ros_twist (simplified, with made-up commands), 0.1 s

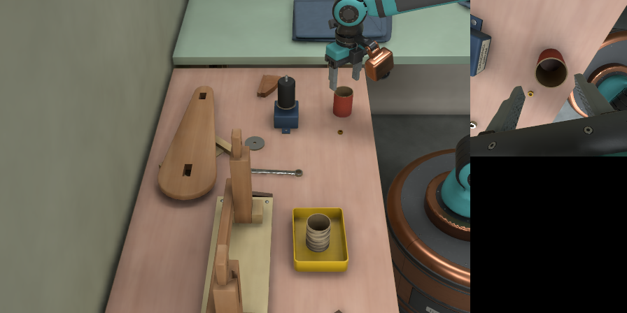R 438 -148 115, 0 1 -100, -90 -44 -1, 70. Camera 834 1128 1050, -5 -74 -67, -99 12 -6

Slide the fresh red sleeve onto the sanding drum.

twist: {linear: {x: 0.004, y: -0.003, z: -0.009}, angular: {x: 0.00, y: 0.00, z: 0.00}}
gripper: {position: 0.070}
